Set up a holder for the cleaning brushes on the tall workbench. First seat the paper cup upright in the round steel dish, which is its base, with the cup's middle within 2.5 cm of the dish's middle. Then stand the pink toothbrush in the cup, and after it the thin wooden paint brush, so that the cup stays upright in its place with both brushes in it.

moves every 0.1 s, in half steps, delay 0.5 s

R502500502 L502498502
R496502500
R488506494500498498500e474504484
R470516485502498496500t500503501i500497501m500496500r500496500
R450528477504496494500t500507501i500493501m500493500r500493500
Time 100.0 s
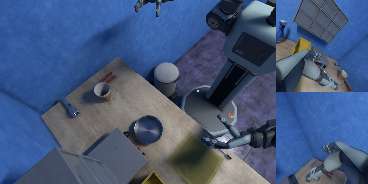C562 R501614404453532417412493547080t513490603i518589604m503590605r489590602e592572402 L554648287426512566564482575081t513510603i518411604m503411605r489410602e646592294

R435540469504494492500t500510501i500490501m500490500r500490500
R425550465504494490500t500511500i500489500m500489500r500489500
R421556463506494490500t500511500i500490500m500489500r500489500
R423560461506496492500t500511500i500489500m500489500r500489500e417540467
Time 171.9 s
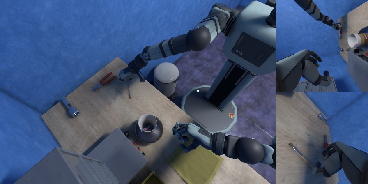C562 R467708378499599511400500493016t514519590i514557592m505537562r492534555e549618366 L521644275424561477549529418021t513484591i513437592m506463562r492466555e619604300

R506514500t500501500e494512500
R504506500e496508500
hold
hold
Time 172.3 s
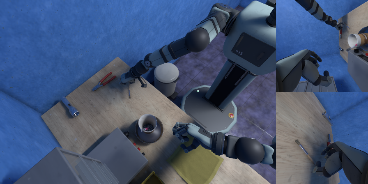C562 R468714376499598517400500491013t514520590i514556592m505537563r491534555e548620366 L521644276424561477549529418021t513484591i513437592m506463562r492466555e619604300

hold
hold
hold
R500498502
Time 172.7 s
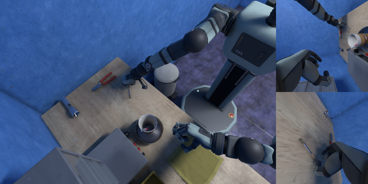C562 R468717376499599517400500491012t514522590i514557591m505537563r492534556e547621367 L521644276424561477549529418021t513484591i513437592m506463562r492466555e619604300

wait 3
R502502500
R504506498500498502500
R504510494
R504516492500498500500
R502520492
R502522492
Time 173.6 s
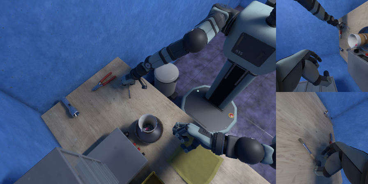C562 R468717376499599517400500491012t514522590i514557591m505537563r492534556e547621367 L521644276424561477549529418021t513484591i513437592m506463562r492466555e619604300

R502518494
R502514498
R502506500
R504504500
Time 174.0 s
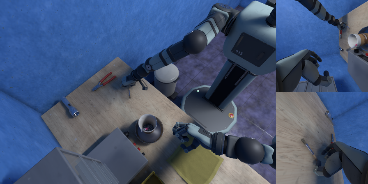C562 R468720375498598517400500490012t514522590i514557591m505537563r492534556e547623366 L521644276424561477549529418021t513484591i513437592m506463562r492466555e619604300

Rt500501500i500499500
Rt500505501i500496501
L502500502
Ri501496501
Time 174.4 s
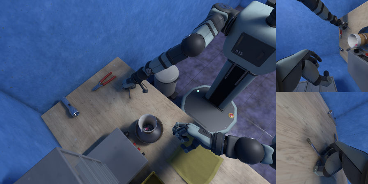C562 R468724373498598517400500490012t514522590i514557591m505537563r492534556e546627366 L521644275424561477549529418021t513484591i513437592m506463562r492466555e619604300

Rt501502500i501495500
hold
Rt501501500i500495501
Rt501502500i500496501
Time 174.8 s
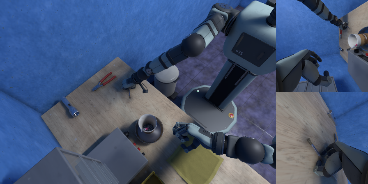C562 R468724373498599517400499490011t514523590i514556591m505537563r492534556e546627366 L521643276424561477548529417021t513484591i513437592m506463562r492466555e619604300

Ri500496501
Rt500503500i500496500
Rt500504500i501496500
Rt500501500i500500501
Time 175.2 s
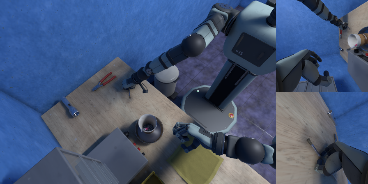C562 R468724373498599517400499490004t514527590i515551591m505537563r492534556e546627366 L521644276424561477549529418021t513484591i513437592m506463562r492466555e619604300

Rt500501499i500499499m500500499r500500499
Rt500503498i500496498m500500497r500500497
hold
Rt501504499m500500497
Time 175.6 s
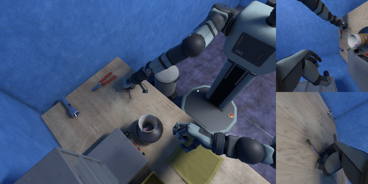C562 R468724373498599517401499490001t515528590i516547591m506537563r492534556e546627366 L521644276424561477549529418021t513484591i513437592m506463562r492466555e619604300

Ri501496499m500500497r500500498
Rr500500498
Rm500500497r500500498
Rt500504498r500500498
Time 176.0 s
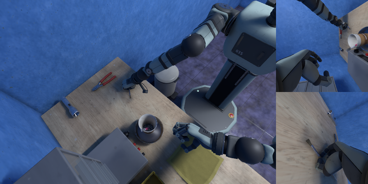C562 R468724373498599517400499490000t514529590i516546591m506537562r492534555e546627366 L521644276424561477549529418021t513484591i513437592m506463562r492466555e619604300

R504502502
R504498502i500495498m500500498r500500498
R504488502500498500500
R504472502498496500500t501503499i501496498m500500498r500501498
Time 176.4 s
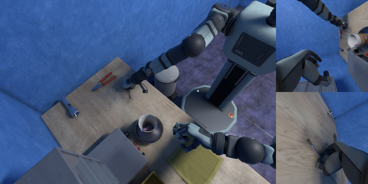C562 R468724373498599517400499490000t515530590i516546591m506537558r492534552e546627366 L521644276424561477549529418021t513484591i513437592m506463562r492466555e619604300

R504450500492494500500t501502500i501497499m500501499
R506434500486492498500i500498499m500500501r500501500
R508416496478488498500r500500501
R510408492474484496500t500502499m500500502r500500502
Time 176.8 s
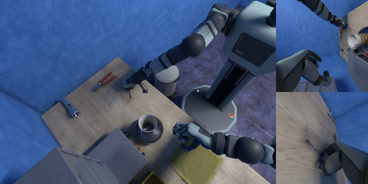C562 R468724373498599517400500490000t515530590i516545591m506537556r492534550e546627366 L521644276424561477549529418021t513484591i513437592m506463562r492466555e619604300

R514406486470482497500
R518410480470482495500e503438544
R522414474470482495500
R523422468470482493500
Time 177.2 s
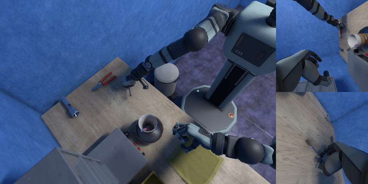C562 R469715373498599511401499486000t515530590i516545592m506537554r492535548e547618368 L521644275424561477549529418021t513484591i513437592m506463562r492466555e619604300

R525428462470482493500
R529434457470480491500
R531442451470480491500
R533448445472480490500
